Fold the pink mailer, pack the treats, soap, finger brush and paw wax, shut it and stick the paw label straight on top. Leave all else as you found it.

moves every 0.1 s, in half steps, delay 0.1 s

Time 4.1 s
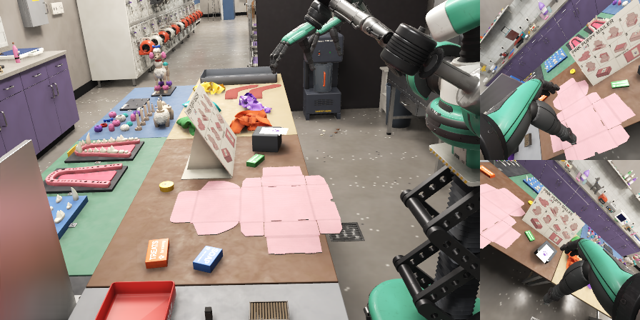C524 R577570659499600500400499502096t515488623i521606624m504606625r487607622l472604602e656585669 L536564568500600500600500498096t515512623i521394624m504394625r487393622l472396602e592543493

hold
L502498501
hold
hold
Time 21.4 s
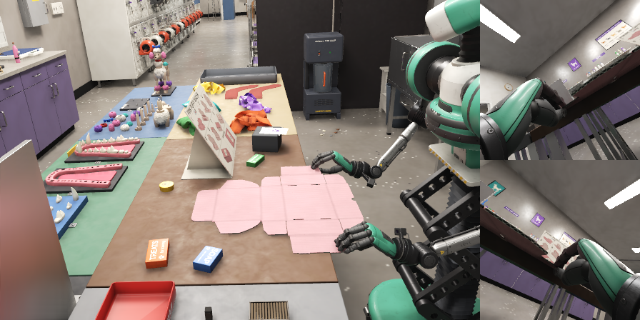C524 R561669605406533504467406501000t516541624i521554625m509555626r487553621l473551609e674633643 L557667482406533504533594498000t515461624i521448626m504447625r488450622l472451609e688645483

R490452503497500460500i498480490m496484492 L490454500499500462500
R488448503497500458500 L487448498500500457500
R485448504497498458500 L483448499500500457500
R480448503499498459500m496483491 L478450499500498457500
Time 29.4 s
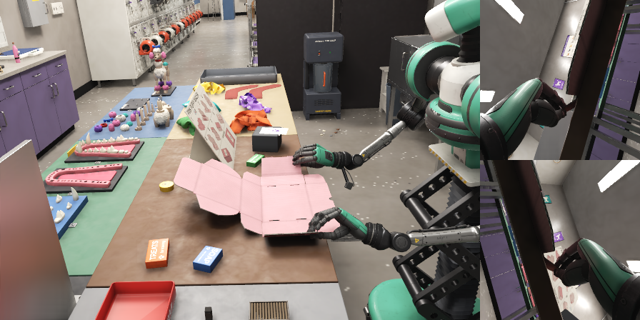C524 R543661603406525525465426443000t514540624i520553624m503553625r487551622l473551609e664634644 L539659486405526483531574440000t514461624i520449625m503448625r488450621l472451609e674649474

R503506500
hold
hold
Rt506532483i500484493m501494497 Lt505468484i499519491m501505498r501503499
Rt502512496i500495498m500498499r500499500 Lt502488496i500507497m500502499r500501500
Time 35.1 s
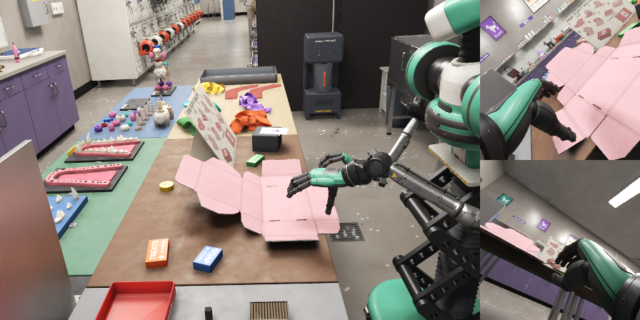C524 R569669598406533491467406502022t515528624i521565626m504565625r487566622l473568609e675629647 L538641498465592515582538457095t515509624i521399625m504399625r487398622l472399604e642632437

R514518478483492502500 L477510533486536495500
R510524467489488502500 L477514533488538496500
R506526459496486502500 L476516535488538499500
R501528456505484504500 L476516535488538499500
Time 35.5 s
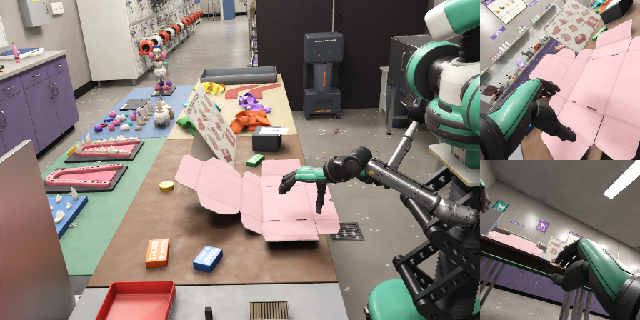C524 R572672595406531483467406511022t515528624i521565626m504565625r487566622l473568609e674631645 L534642503472595513572530437095t515509624i521399625m504399625r487398622l472399604e630628438

R498528453512486504500 L476516535487536498500
R495524454515486504500 L476516535487536498500
R492522451515486504500 L477516533488536499500
R490520447513488502500 L479516534490538497500
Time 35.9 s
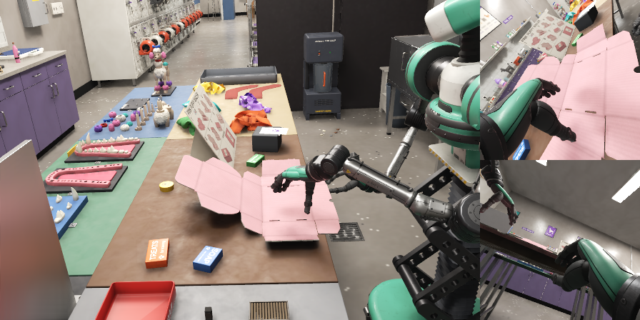C524 R572678584408530474469405502022t515528624i521565626m504565625r487566622l473568609e670635641 L528646511478597511551521417095t515509624i521399625m504399625r487398622l472399604e619626443

R490518444512490501500e486522472 L479516534487538498500
R487512445509492502500 L476516535487538498500
R482508444507494500500 L477518533487536498500
R481504443 L477520533487536498500
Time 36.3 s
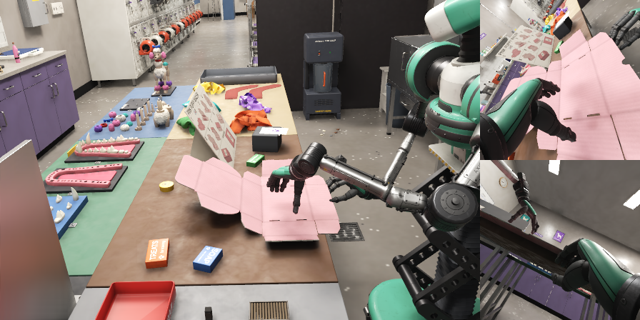C524 R570682575409530471470405493022t515528624i521565626m504565625r487566622l473568609e666640636 L525649517482598508531513406095t515509624i521399625m504399625r487398622l472399604e608623452

R481502443 L477526533488536499500
R482500444 L483544529490532497500
R483500447 L487562523491524498500
R488500466 L493558512494514501500
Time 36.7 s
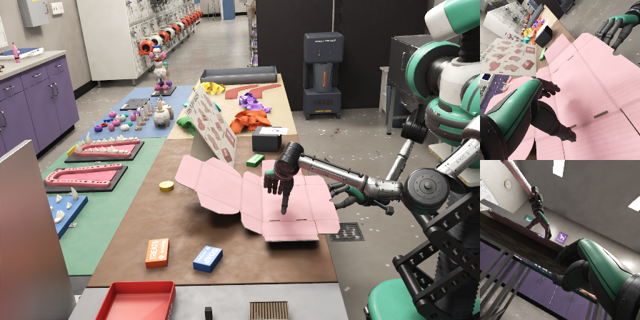C524 R566683562410531470471405490022t515528624i521565626m504565625r487566622l473568609e663644629 L520656524486599503504504400095t515509624i521399625m504399625r487398622l472399604e599619463

R495500486 L496542505
L500522500
Lt500499500
Rm500501500 Li501500500
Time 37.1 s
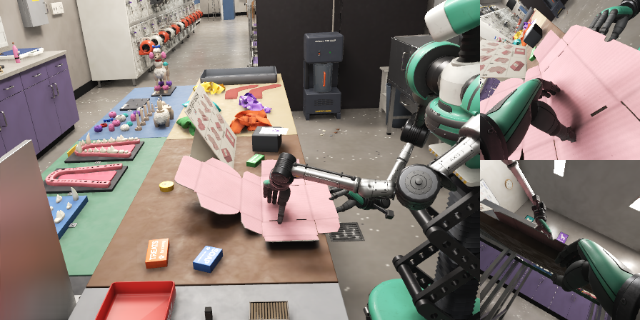C524 R564683558410531470470405490021t515528624i521565626m504564625r487566622l473568609e662646626 L519664526486599502497501400095t515509624i520399625m504399625r487398622l472399604e597619468

hold
Lm500499501
R497486498t500505500i500494500m500495500r500495500l500495500 Lt500498501
R489462494e512498504
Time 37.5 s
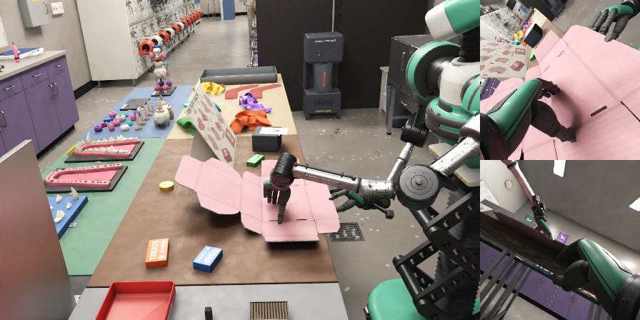C524 R564683558410531470471405490021t515528624i521565626m504564625r487566622l473567609e662646626 L519664526485599502497501400096t515509624i521398625m504398625r487398622l472399604e597620468

R487440490500502500500i500494500m500495500r500494500l500495500 Lt500498501
R491432488501502498500t500504500i500493499m500495500r500494500l500494500 Lm501499500
R492432484502500494500t500504500i500494499m500496500r500495500l500494500
R491434478503500490500t500504500i500494500m500496501r500494500l500494500
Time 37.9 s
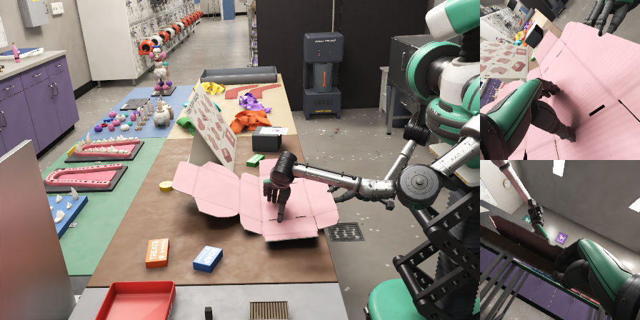C524 R563672556410532471470405490007t515534624i521556625m504555625r487557622l472560610e665645627 L519663526485599502497502400096t514509624i520398625m504398626r487398622l472399604e597619468

R481436473505502486500t500504500i500496500m500497501r500495500l500494500 Lt501498501i502500501
R469440471506504482500t500505500i500496500m500498501
R458448473507508478500t500505500e543522420 Li503500501
R454458475508510476500t500505500e550526382
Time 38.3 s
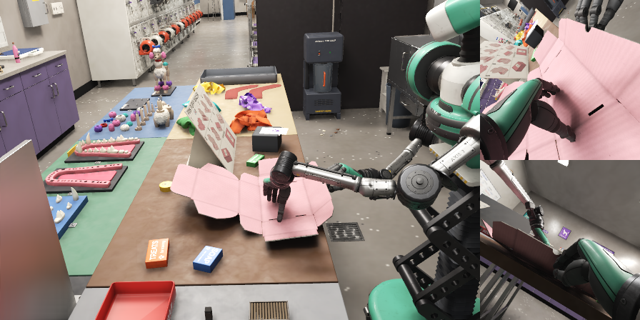C524 R559660551413542474460409488000t515539624i521551625m504549625r488550621l472553610e669646624 L519663526485599502498502400095t514508624i520398625m504398626r487398622l472399604e597619468

R453464479508512476500t501506498i500496499m500501500e540520365 Li503501500
R457466480505510481500t501510497i499494498m500499500e481516443 Lt501497501i502499500
R463482482506508479500t500504498i500497499m500501500e429510524 Lt501492502i501501500m500502500
R465502486508508476500t500504499e415508543 Lt501486503i501504501m500503500
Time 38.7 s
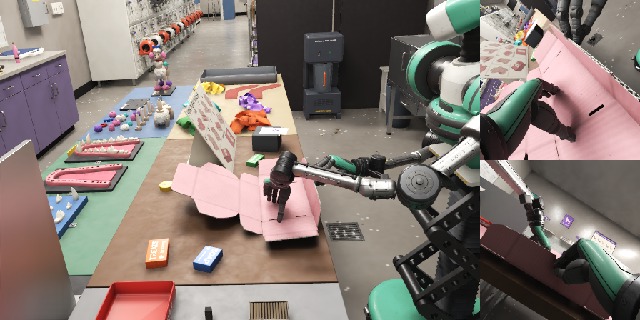C524 R551653546418555482446416490000t515541624i521551626m504548624r488549621l472553610e675650604 L519663526485599502498502400095t514508624i520398626m504398626r487398622l472399604e597619468

R461510485507508470500e424506510 L501512498500500497500t501486503i501506502
R456508479507510468500e421506488 Lt501490502i500504501m500503500
R451516478507508465500e408500488 Lt502495501i500502501m500501500
R447528480506506462500e401492495 Lt502499500i501500500
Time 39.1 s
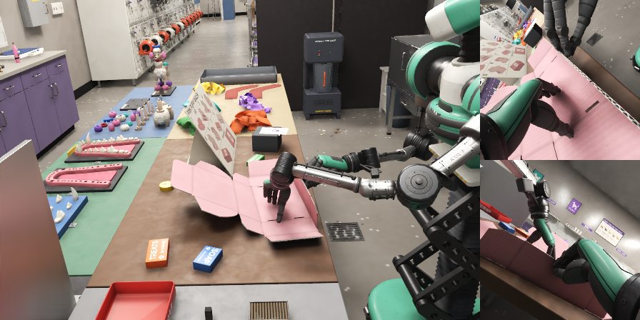C524 R543654544429570490431429491000t515541625i521550625m504549624r487551621l472553610e659651608 L519664526486599501498501400085t512502626i520401626m504401625r487398622l472399604e597619468

R457528490506504469500e421490498 Lt503501500i501499500m500499500
R477518497t501504498e457494500 Lt503502500m500498500
Lt502502500i500498500
Lt502502499
